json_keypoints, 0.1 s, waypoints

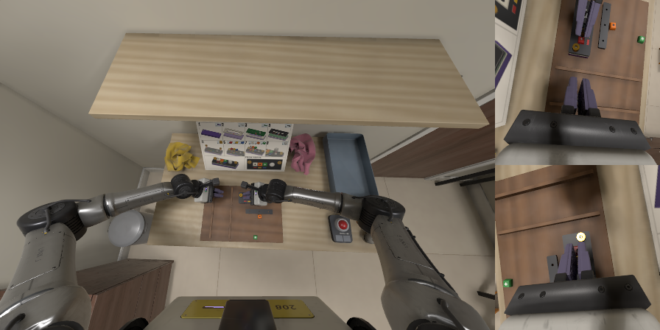R 360 -1 63, 2 65 -76, 100 -4 0, 7. L 363 128 99, -3 -67 -74, -100 3 0, 7. Base. Head 0 69. Camera 216 0 834, 36 0 -93, 0 -100 0
{"right": {"points": [356.8, -78.9, 153.7, 346.3, -0.2, 62.8, 372.9, -1.2, 62.7]}, "left": {"points": [366.3, 208.3, 188.0, 349.9, 128.4, 99.0, 376.6, 127.5, 98.9]}, "base": [0.0, 0.0, 0.000], "head": [-0.001, 1.200]}

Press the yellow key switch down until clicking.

{"right": {"points": [355.4, -80.6, 133.7, 343.9, -1.8, 42.8, 372.2, -2.9, 42.7]}, "left": {"points": [365.6, 208.4, 187.9, 348.3, 128.5, 98.9, 376.6, 127.6, 98.8]}, "base": [-0.6, -0.4, 0.000], "head": [-0.003, 1.200]}
